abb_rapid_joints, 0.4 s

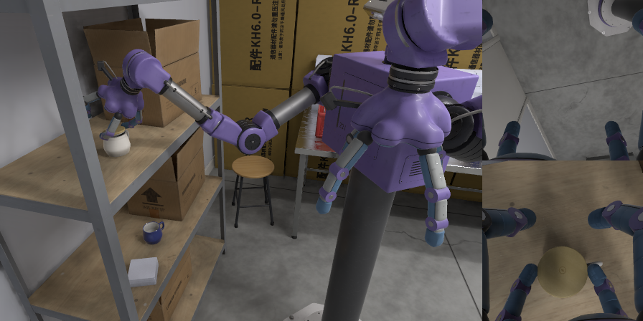R joints 57 -6 77 5 -121 -152, 812 -345 614, 50 -51 -69, -85 -15 -51, 95, tips 0 -55 178, 54 0 178, 3 60 179, -60 -3 179. L joints 24 135 129 -73 103 -95, 329 363 694, 0 0 -100, 0 -100 0, 195, tips 0 110 179, 110 0 179, 0 -110 179, -110 0 179. Camera 689 711 1001, -27 -83 -49, -95 31 0
T_ROB_R: MoveAbsJ [57.4,-5.8,76.9,4.8,-121.1,-151.7], vmax, fine, tool0;
T_ROB_R: g_MoveTo 95.4;
T_ROB_R: Set_thumb [0.0,-55.5,178.1];
T_ROB_R: Set_index [53.7,0.0,178.0];
T_ROB_R: Set_middle [3.1,59.5,178.5];
T_ROB_R: Set_ring [-59.5,-3.3,178.6];
T_ROB_L: MoveAbsJ [24.1,134.8,128.9,-72.5,102.5,-95.3], vmax, fine, tool0;
T_ROB_L: g_MoveTo 195.4;
T_ROB_L: Set_thumb [0.0,109.8,178.8];
T_ROB_L: Set_index [109.9,0.0,178.8];
T_ROB_L: Set_middle [0.0,-109.9,178.8];
T_ROB_L: Set_ring [-109.9,0.0,178.8];

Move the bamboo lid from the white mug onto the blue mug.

T_ROB_R: MoveAbsJ [59.7,-5.7,76.0,6.0,-123.1,-151.2], vmax, fine, tool0;
T_ROB_R: g_MoveTo 100.7;
T_ROB_R: Set_thumb [0.0,-60.0,179.1];
T_ROB_R: Set_index [60.0,0.0,179.0];
T_ROB_R: Set_middle [-2.0,60.6,179.0];
T_ROB_R: Set_ring [-59.7,3.0,179.3];
T_ROB_L: MoveAbsJ [24.1,134.8,129.0,-72.6,102.6,-95.3], vmax, fine, tool0;
